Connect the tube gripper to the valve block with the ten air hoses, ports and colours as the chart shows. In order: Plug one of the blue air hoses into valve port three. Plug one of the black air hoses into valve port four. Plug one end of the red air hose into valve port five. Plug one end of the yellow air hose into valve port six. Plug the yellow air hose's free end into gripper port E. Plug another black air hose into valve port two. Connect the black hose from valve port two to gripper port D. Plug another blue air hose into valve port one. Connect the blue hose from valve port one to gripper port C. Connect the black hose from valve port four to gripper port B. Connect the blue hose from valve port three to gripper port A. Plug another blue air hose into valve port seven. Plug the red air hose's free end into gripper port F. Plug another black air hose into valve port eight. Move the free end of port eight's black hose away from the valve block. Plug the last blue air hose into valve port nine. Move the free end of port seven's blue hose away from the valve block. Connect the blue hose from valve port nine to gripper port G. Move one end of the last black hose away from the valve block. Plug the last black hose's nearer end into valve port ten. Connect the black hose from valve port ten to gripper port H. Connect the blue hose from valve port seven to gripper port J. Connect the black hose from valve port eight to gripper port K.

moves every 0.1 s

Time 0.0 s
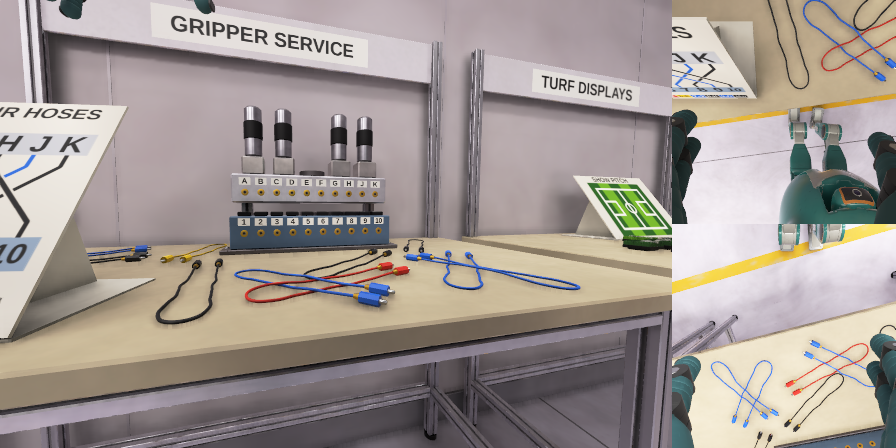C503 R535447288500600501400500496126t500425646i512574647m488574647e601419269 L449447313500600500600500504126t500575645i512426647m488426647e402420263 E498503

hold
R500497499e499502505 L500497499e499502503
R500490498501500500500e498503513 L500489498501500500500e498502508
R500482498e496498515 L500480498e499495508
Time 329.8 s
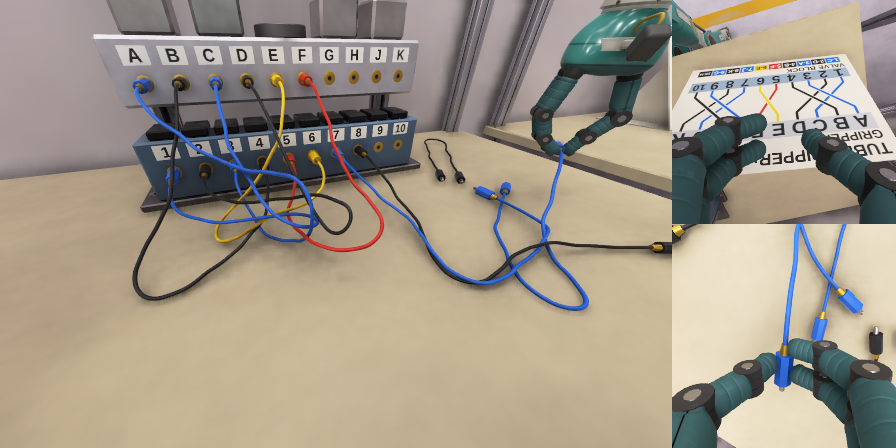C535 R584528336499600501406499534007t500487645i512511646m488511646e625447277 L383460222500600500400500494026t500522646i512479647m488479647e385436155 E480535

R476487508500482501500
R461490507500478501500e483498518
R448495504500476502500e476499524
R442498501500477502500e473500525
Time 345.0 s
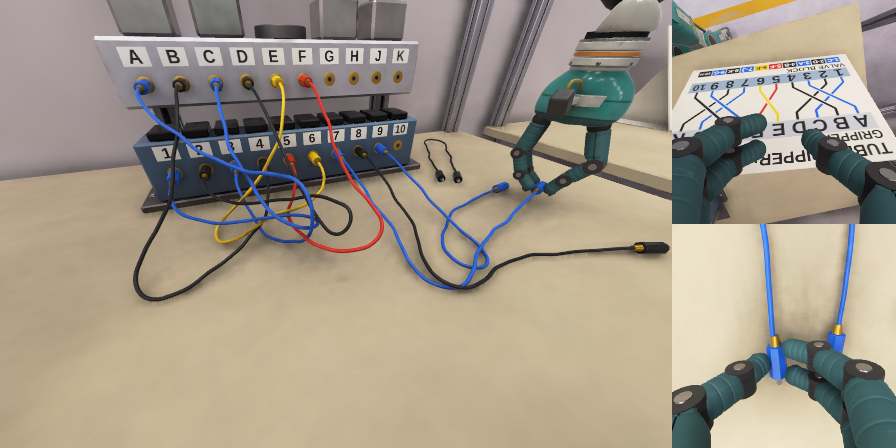C535 R582542331500600501442500581009t500481645i512507646m488508646e624450279 L383460222500600500400500494026t500522646i512479647m488479647e385437155 E480535

R526508487499509500500
R519510491
R515510493500501499500
R510507495t500506498i500495498m500495498
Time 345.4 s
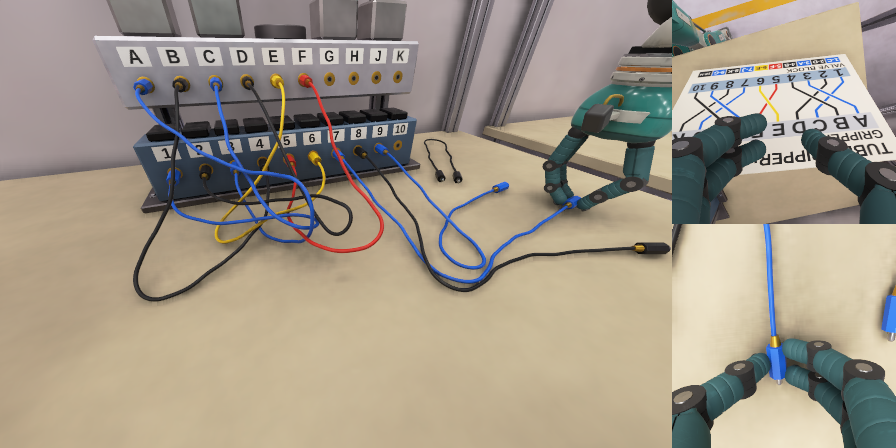C535 R591546327500600500449500586009t500481645i512507646m488507646e628449274 L383460222500600500400500494026t500522646i512479647m488479647e385437155 E480535

Rt500499500i500499500m500499500
R501501500t500499500i500502500m500502500
Rt500498500i500503500m500503500
Rt500498500i500504500m500504500
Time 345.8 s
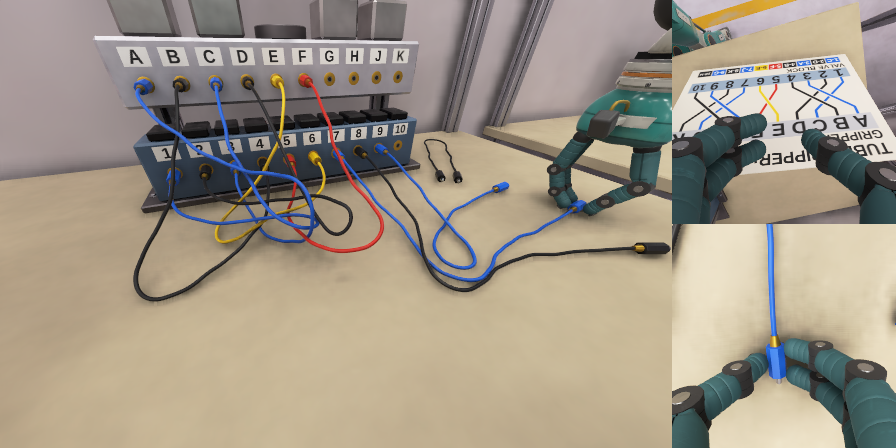C535 R593546326501600500449500586013t500479645i512509647m488509646e629449273 L383460222500600500400500494026t500522646i512479647m488479647e385437155 E480535

Rt500498500
Rt500499500i500507500m500507500
Rt500502500i500507500
Rt500504500
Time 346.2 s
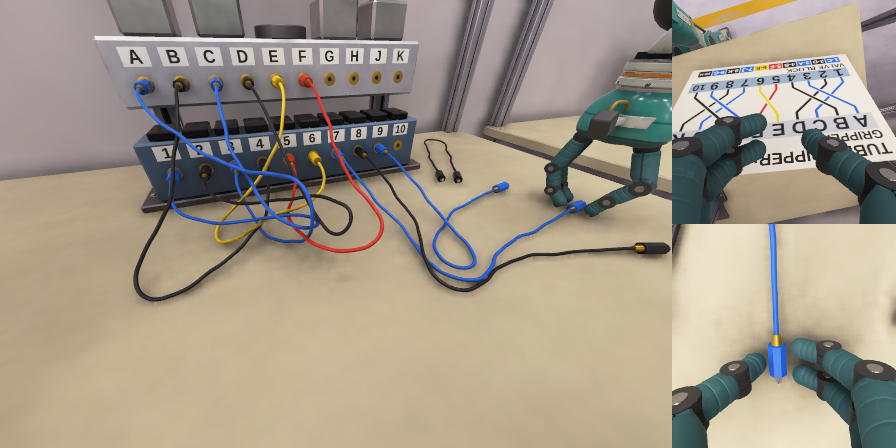C535 R593546326501600500449500586020t500478645i512515647m488515646e628450273 L383460222500600500400500494026t500522646i512479647m488479647e385437155 E480535

Rt500503500m500503501
R501497500t500501500i500502500m500502501
R502493501
R503487502t500498500i500503500m500503500
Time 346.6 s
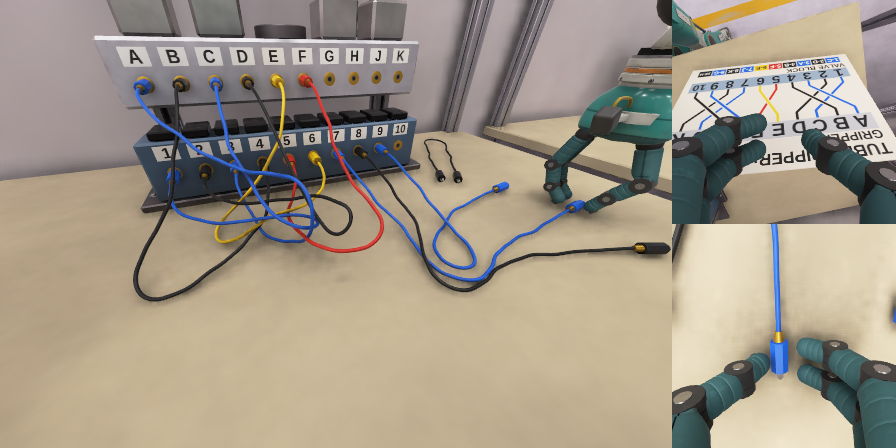C535 R593545327501600500449500586020t500481645i512518647m488518647e629449273 L383460222500600500400500494026t500522646i512479647m488479647e385437155 E480535

R504480503
R504479503t500497500i500503500m500503500
R504484502
R503491501
